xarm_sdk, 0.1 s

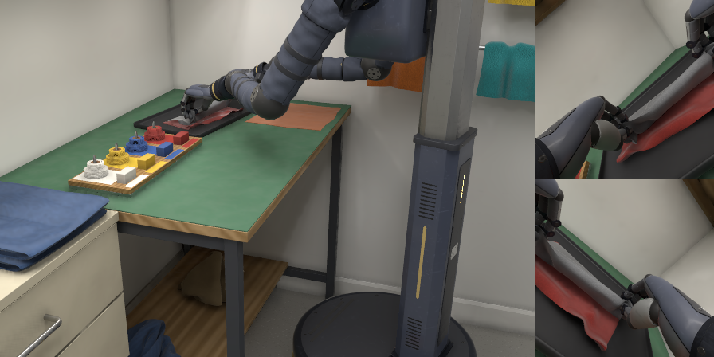R 696 -174 43, 47 5 -88, 86 21 47, 0, tips 16 52 119, 22 61 126, 3 55 124, -12 51 122, -27 53 109. L 673 36 42, 46 5 -88, -89 3 -46, 0, tips 19 -47 121, 21 -60 126, 4 -43 123, -13 -47 121, -27 -49 110. Base. Camera -578 1457 596, 52 -76 -38, -83 -56 0
right.set_servo_cartesian([696.5, -174.2, 43.0, 151.9, 3.2, 102.1])
right.set_gripper_position(0)
right.move_thumb(16.4, 52.0, 118.8)
right.move_index(22.3, 61.2, 126.2)
right.move_middle(3.1, 54.7, 124.1)
right.move_ring(-12.4, 51.2, 121.8)
right.move_little(-27.4, 53.3, 109.5)
left.set_servo_cartesian([673.2, 36.1, 41.9, -152.3, 3.1, -90.1])
left.set_gripper_position(0)
left.move_thumb(18.8, -47.4, 121.2)
left.move_index(20.9, -60.0, 126.1)
left.move_middle(3.8, -43.3, 123.4)
left.move_ring(-12.5, -47.4, 121.1)
left.move_little(-27.4, -49.4, 109.7)
base.move(0.0, 0.0, 0.0)

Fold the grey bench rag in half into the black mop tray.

right.set_servo_cartesian([688.6, -175.2, 40.6, 149.6, 3.5, 101.9])
right.move_thumb(20.5, 77.1, 102.2)
right.move_index(19.4, 34.4, 114.2)
right.move_middle(4.7, 45.3, 119.2)
right.move_ring(-12.4, 51.1, 121.8)
right.move_little(-27.2, 53.8, 109.5)
left.set_servo_cartesian([664.9, 35.4, 39.0, -150.0, 3.3, -90.0])
left.move_thumb(21.1, -78.6, 100.8)
left.move_index(19.2, -33.6, 114.1)
left.move_middle(4.9, -35.5, 118.6)
left.move_ring(-12.5, -48.0, 121.1)
left.move_little(-27.2, -49.8, 109.7)
